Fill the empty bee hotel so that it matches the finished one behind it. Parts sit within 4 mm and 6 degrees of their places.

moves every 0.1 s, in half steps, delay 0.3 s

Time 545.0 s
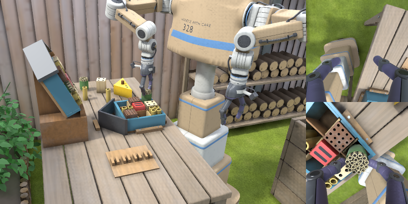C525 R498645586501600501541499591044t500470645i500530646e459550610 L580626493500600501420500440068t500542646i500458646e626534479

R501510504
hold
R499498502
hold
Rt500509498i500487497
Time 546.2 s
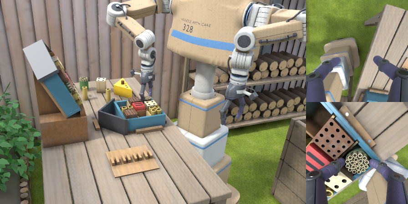C525 R498652586501600501541499591051t500466646i500533647e460554610 L580626493500600501420500440068t500542646i500458646e626534479

Rt500497501
hold
hold
hold
R499488502
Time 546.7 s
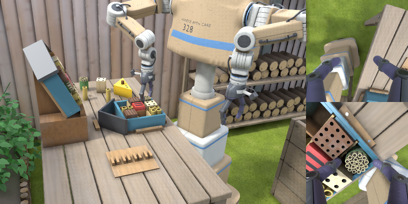C525 R499652586501600501541499591066t500458646i500541647e460554610 L580626493500600501420500440068t500542646i500458646e626534479

R499462502
R487448512
R456462535500504500500
R428484555500506500500t500500499e456476582
R415494566500506500500t500501500e457480597
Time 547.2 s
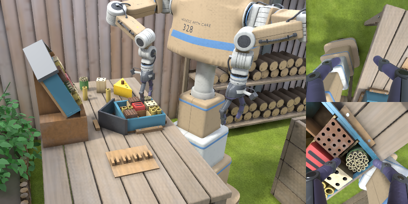C525 R498647586501600501541499591067t500457647i500541647e458550611 L580626493500600501420500440068t500542646i500458646e626534479

R410496568500506500500t500501500e462482607
R411500566500508500500
R414498563500508500500
R413498567499506502500
R413498567499506502500
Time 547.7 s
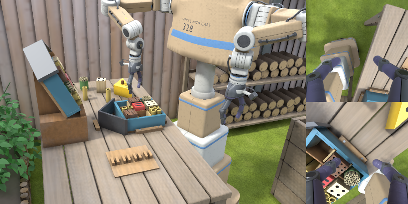C525 R479644600501600500545499589067t500458646i500541647e448545637 L580626493500600501420500440068t500542646i500458646e626534479

R412498564501508503500
R412498564502508501500
R414498563500506500500
R413496565499506502500
R413496565499506502500
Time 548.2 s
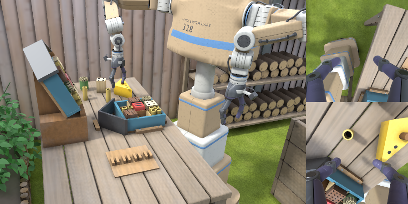C525 R456644617501600500551500586067t500458646i500541647e448544662 L580626493500600501420500440068t500542646i500458646e626534479

R413498565501506503500
R414498563501506503500
R414498563501506503500
R413496565499508502500
R414496563499508502500
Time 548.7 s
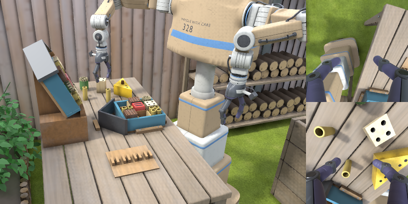C525 R432644633501600500556500583067t500458646i500541647e451544675 L580626493500600501420500440068t500542646i500458646e626534479

R412496562501506503500
R426504552501504503500
R454522535501504503500
R476532519
R493520508
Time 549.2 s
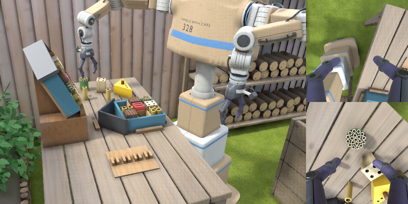C525 R409644650501600499561500580067t500458646i500541647e450546671 L580626493500600501420500440068t500542646i500458646e626534479

R501504503
hold
hold
hold
hold
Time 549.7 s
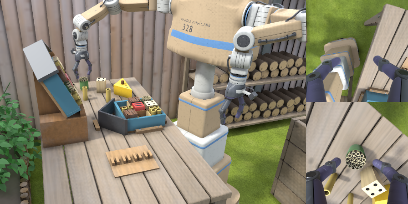C525 R404649654500600500562500579067t500458646i500541647e450549668 L580626493500600501420500440068t500542646i500458646e626534479

R505496498
hold
hold
hold
R504496495t500494500i500506500
R505494493
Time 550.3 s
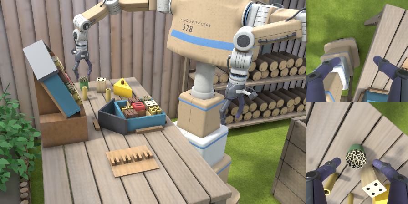C525 R405649653500600500562500579067t500458646i500541647e450549668 L580626493500600501420500440068t500542646i500458646e626534479

R504494495498500499500i500505500
R505496498
hold
hold
R502518501502500501500t500506500i500494500
R502536501t500512500i500488500
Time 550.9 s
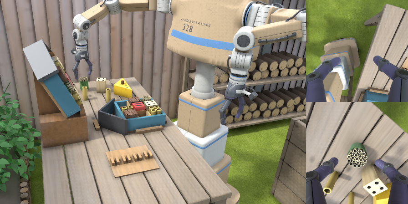C525 R405649652500600499562501579078t500452646i500547647e450549668 L580626493500600501420500440068t500542646i500458646e626534479

R504528501t500511500i500488500
Rt500511500i500488500
Rt500504500i500496500
Rt500505499i500493499
Rt500510498i500485497
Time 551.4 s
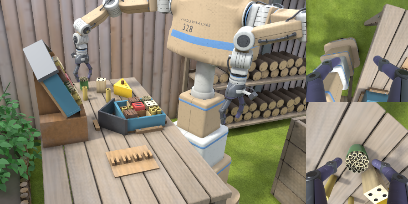C525 R405655652500600500562500579056t500463646i500536647e449552665 L579626493500600501420500440068t500542646i500458646e626534479

R503492499t500516496i500477494
R505466498
R508434494t500516496i500478494
R519412483
R533406467
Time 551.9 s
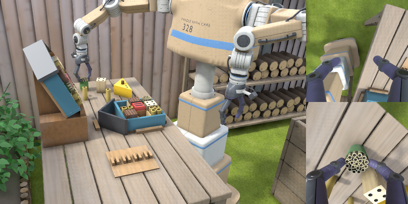C525 R405654652500600500562500579044t500469646i500530646e449551666 L579626493500600501420500440068t500542646i500458646e626534479

R549420452501496498500
R561438437
R568462427501496498500
R575478420500494500500
R575490419500494500500
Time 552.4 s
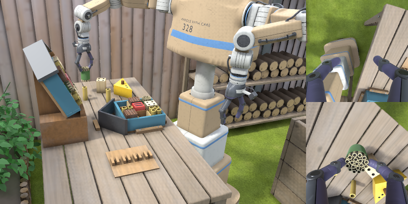C525 R412634644499600500560501580044t500469646i500530646e451541674 L580626493500600501420500440068t500542646i500458646e626534479

R575496420501494498500
R575498420501494498500
R577498419499494497500
R575496419499494497500
R575498419e491496423
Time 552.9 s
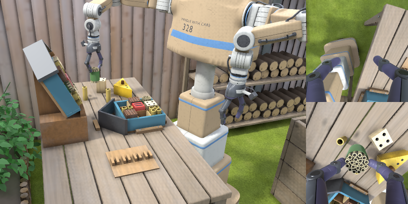C525 R430630624499600501557500582044t500469646i500530646e449540667 L580626493500600501420500440068t500542646i500458646e626534479

R575498420500496500500e493492419
R574496422498494499500e502486411
R575496419498494499500e506484406
R575498420500494500500
R572498424500494500500
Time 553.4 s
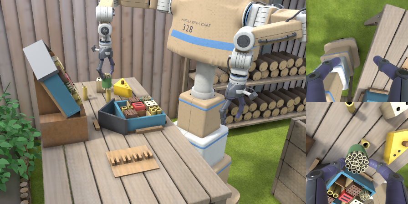C525 R449630602499600501553500585044t500469646i500530646e447538648 L580626493500600501420500440068t500542646i500458646e626534479

R572496422499494497500
R575496420499494497500e535486402
R573498424498494499500e542484405
R572498424
R572498422500496500500
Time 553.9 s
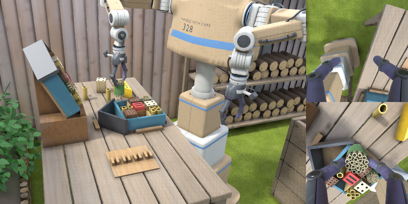C525 R468630581500600501548499588044t500469646i500530646e453536622 L580626493500600501420500440068t500542646i500458646e626534479

R572496424500494500500
R572496424498494499500
R559498436498496499500
R546498453498496499500
R526498475
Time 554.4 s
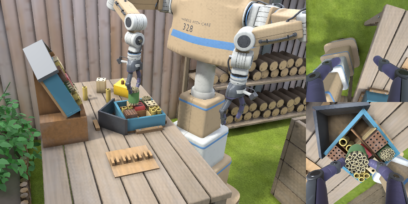C525 R487630559500600501544499590044t500469646i500530646e467537600 L580626493500600501420500440068t500542646i500458646e626534479

hold
hold
hold
R501496503
hold
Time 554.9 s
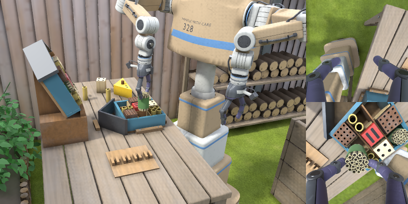C525 R495630550500600501542499591044t500469646i500530646e474538594 L580626493500600501420500440068t500542646i500458646e625533479

R500496506
R498498512497498501500
R498510512
R499532508
R500542506
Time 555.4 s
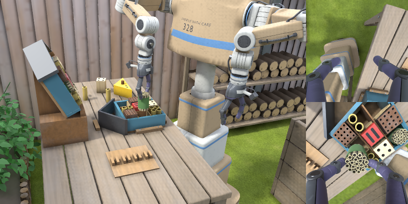C525 R495630551500600500542500591044t500469646i500530646e473537594 L580626493500600501420500440068t500542646i500458646e625534479

R501534504
R501528503
R501536503
R501546503
R499548502
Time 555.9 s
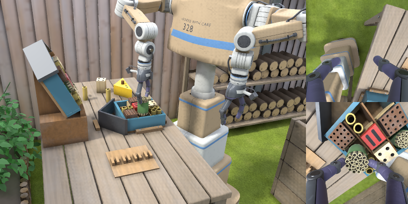C525 R495638552500600499541501591044t500469646i500530646e473543594 L580626493500600501420500440068t500542646i500458646e625534479

R499544504
R501536504
R501522504
hold
hold
